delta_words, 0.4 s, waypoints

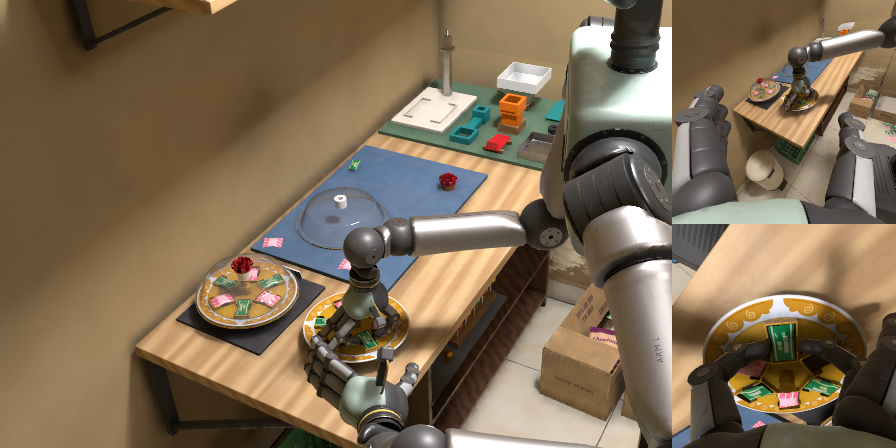R -34 1189 1286, -3 100 -1, -93 -3 -37, 31, tips 0 -26 129, 23 102 129, 0 23 130, -23 103 129. L -32 879 900, -13 22 97, 95 32 5, 126, tips 0 76 145, 23 -74 147, 0 -74 147, -23 -74 147. Camera 1230, -5 57 82, 100 8 0

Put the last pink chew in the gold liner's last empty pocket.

R left 14 up 22 away 32 ccw 4 open 9t500496500i500500500m500505500r500501500 L right 0
